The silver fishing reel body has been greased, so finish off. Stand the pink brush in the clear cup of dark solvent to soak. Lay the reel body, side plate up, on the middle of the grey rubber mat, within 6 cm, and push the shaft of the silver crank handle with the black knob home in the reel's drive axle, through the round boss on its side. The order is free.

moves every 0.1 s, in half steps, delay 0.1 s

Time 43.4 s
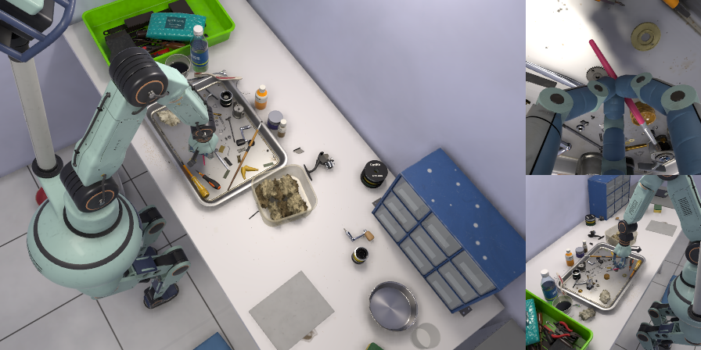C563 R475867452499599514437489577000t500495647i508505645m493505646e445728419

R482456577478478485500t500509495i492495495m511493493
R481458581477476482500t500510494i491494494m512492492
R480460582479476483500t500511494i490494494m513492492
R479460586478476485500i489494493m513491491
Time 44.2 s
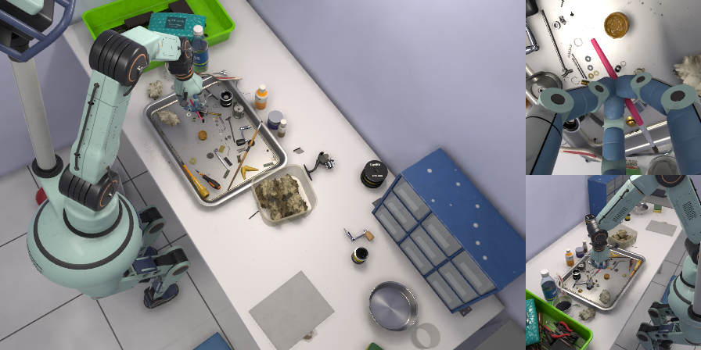C563 R468849485523596485416527547000t500496646i508505645m493505646e433729434

R476484587478474485500t500515491i484491489
R478488588478474485500
R478494588479476483500
R478500588477474482500
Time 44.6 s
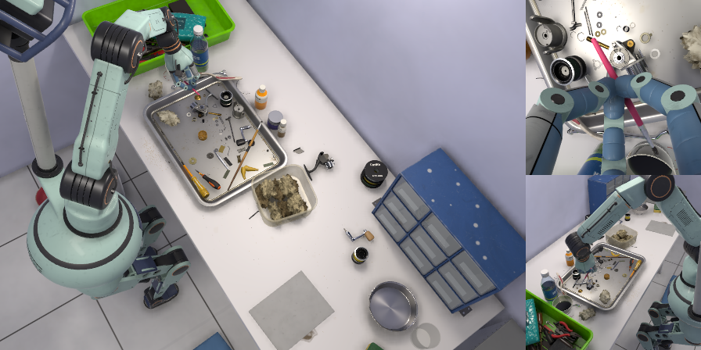C563 R464844504537589475413543525000t500496646i508505645m493505646e429738449

R475504589477474482500
R475506589479474483500
R479506586480476486500
R481506581480476486500
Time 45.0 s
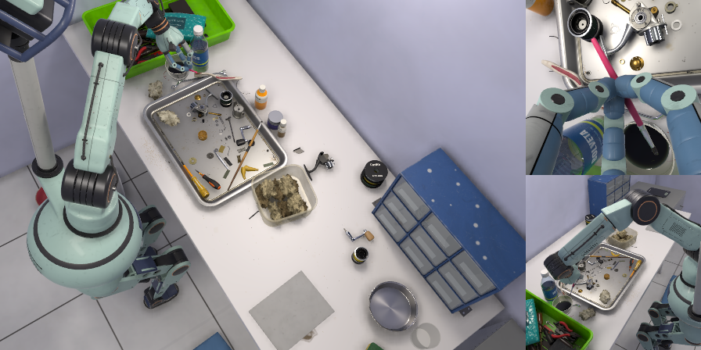C563 R459844523553579469417556501000t500496646i508505645m493505646e422754466

R487506559485482488500
R492504538492488493500
R498502516495494496500t500512493i487492491m516490489
Rt500511494i488493493m514491491
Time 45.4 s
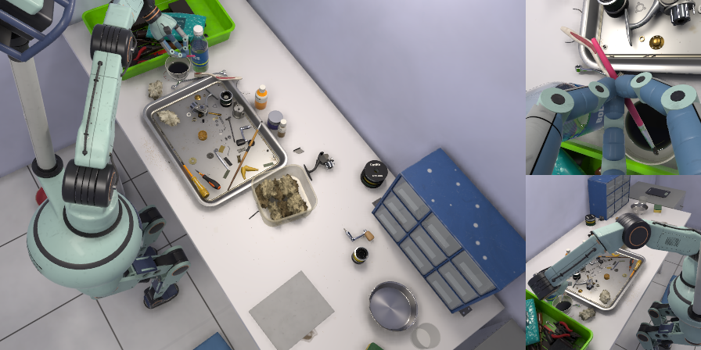C563 R456844537563570468423562483000t500496646i508505645m493505646e416769476

R500502500t500510494i489494493m513492491
hold
R500502500
R500508500499500497500
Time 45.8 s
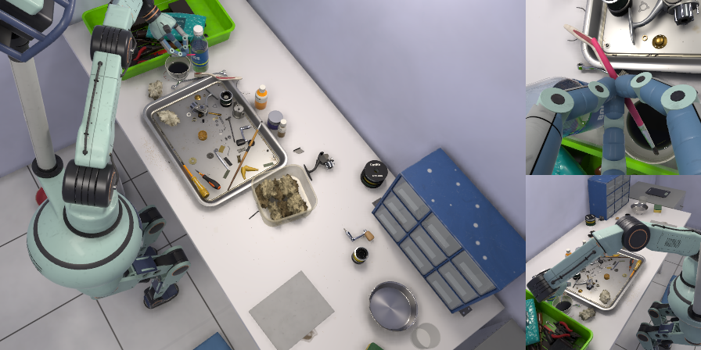C563 R456844538564569468424562482000t500496646i508505645m493505646e415771476

R499520502498500495500
R499536502497500490500
R499548502494500487500
R499548502494500489500
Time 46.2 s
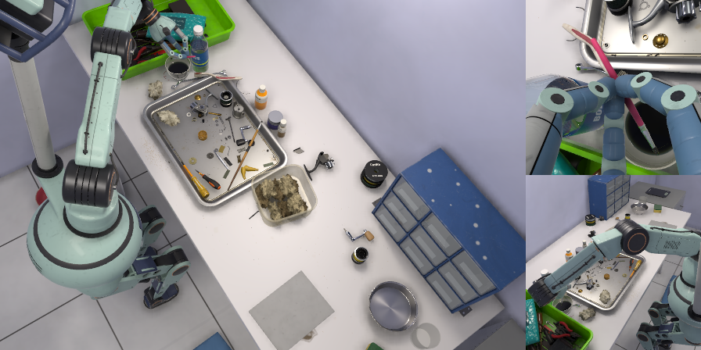C563 R456849538567566467426565481000t500496646i508505645m493505646e414774478

R499544502496498490500
R500536500
R500526500t500511494i489493493
R500518500
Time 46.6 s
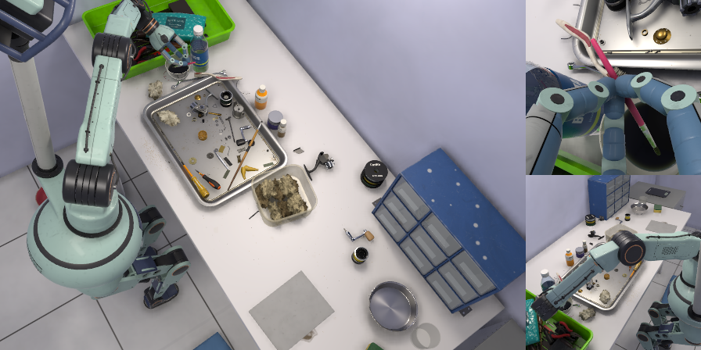C563 R456858538572560465431569478000t500496646i508505645m493505646e412783481

R500510500
Rt500505496i493496495m508494494
Rt500495499i501500499m499500498
Rt500488500i507504501m492504500
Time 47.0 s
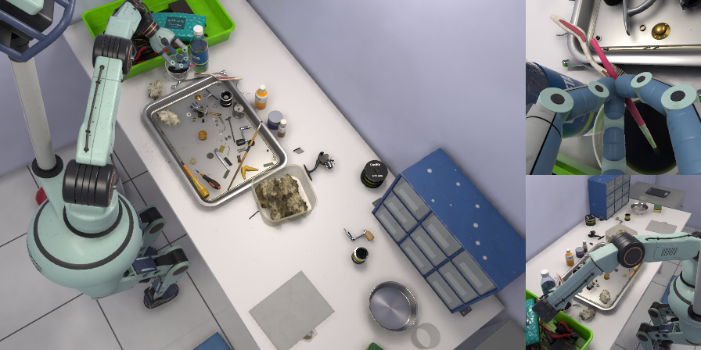C563 R456860538572560465431569478000t500496646i508505645m493505646e412785482

Rt500488501m492504501
hold
hold
Rt500499500
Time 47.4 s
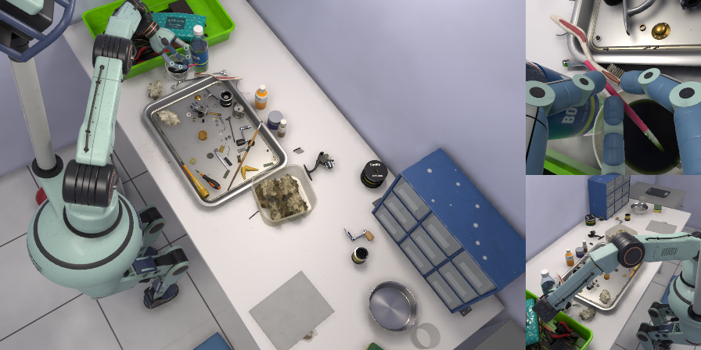C563 R456860538572560465431569478016t500483647i514508646m486508646e412785482

hold
hold
R497490501t500499500i501501500m498501500
R492478503t500496500i504502500m496502500
R487462506m496502500
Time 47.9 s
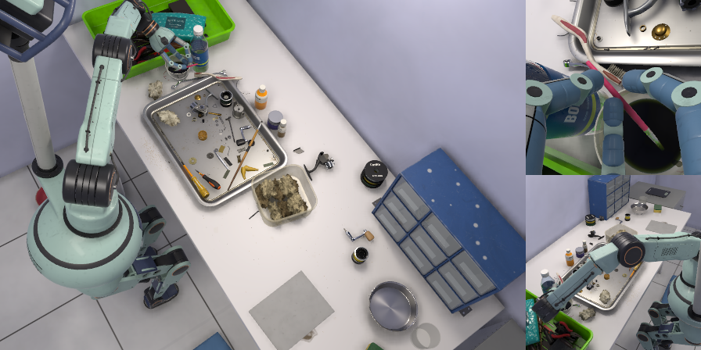C563 R456859538572560465431569478020t500482647i515509646m485509647e412784482

R485452505501502503500t500495500i505503500m495503500
R492454493505502509500t500495500i505503500m495503500
R503466477509502514500t500495500i505503500m495503500
R516478459513504522500t500493500i506503500m494504500
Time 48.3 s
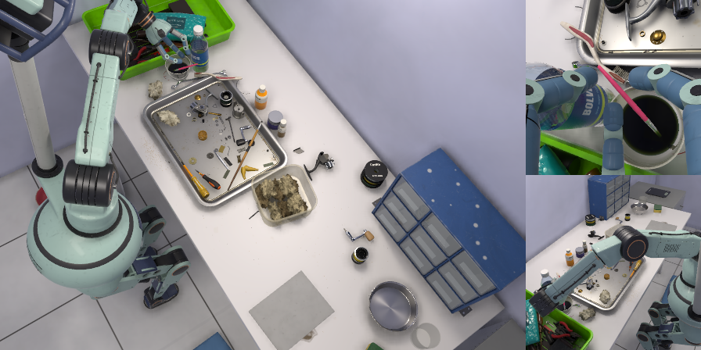C563 R453850538569564467428567481032t500476647i521512646m479512647e412778480

R526488446515506527500
R530494441518506531500t500493500i506504500m494504500
R530498441517506533500
R529504443517506533500t500494500i505503500m495503500
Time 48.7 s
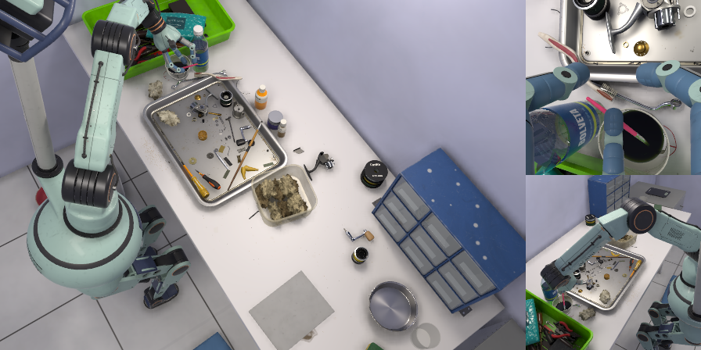C563 R458848526553580473416553491046t500468647i527515646m473516647e420758469

R530512445517506533500i504502500m496502500
R530518445518506531500t500497500
R530524447518506531500i502501500m498501500
R527528448518504531500
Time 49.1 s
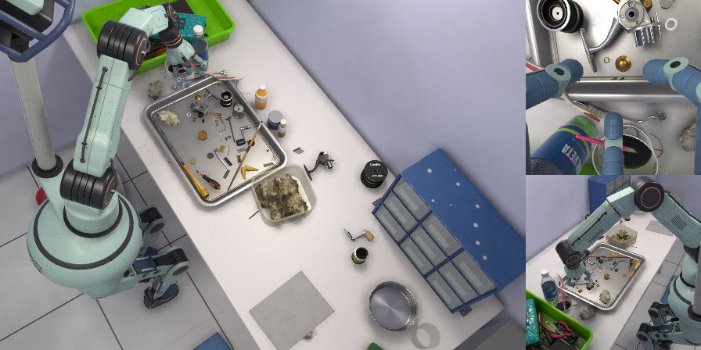C563 R464852514532593483405532501056t500464647i531518646m469518647e430745456

R529532449518504531500
R528532451518506531500
R525530454517506528500
R520522465511502522500
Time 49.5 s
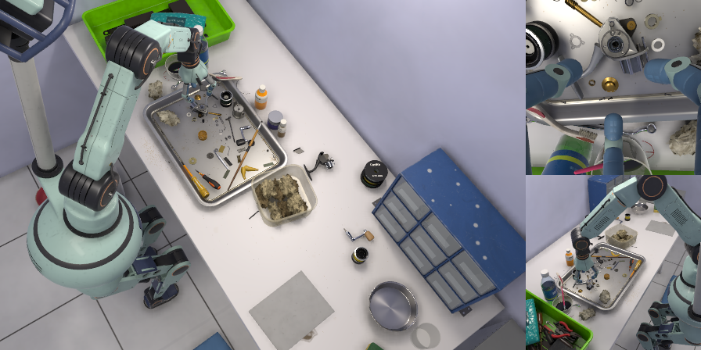C563 R469859503509600496401509508057t500463647i532518646m468519647e438740446

R511514478507500514500
R504508491
hold
hold
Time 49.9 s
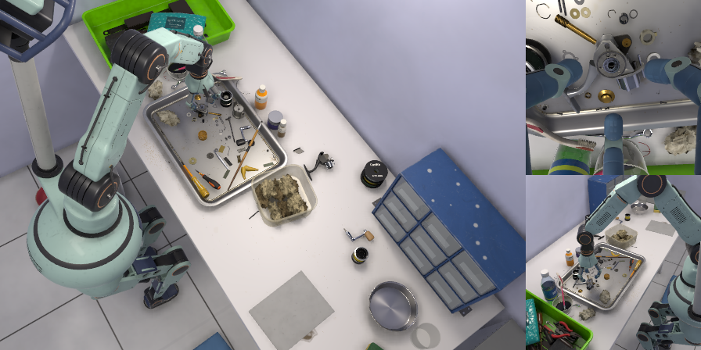C563 R471862499500600501400500508057t500463647i532518646m468519647e442739443

hold
R504510501499502502500
R506522500
R508536501500502500500
R509546504
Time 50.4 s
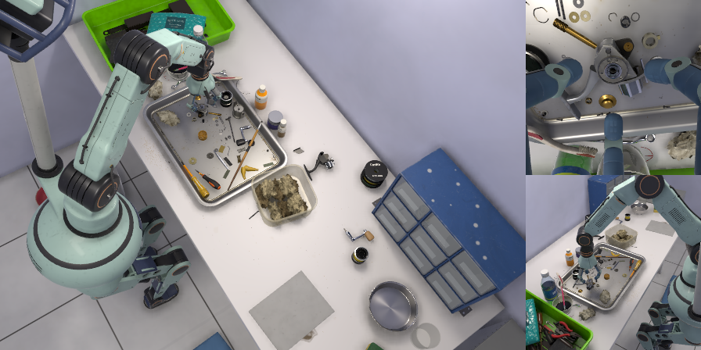C563 R472865499499600500400499509057t500463647i532518646m468519647e443741444

R507546503500502500500
R504540501
R500528500
R498518499
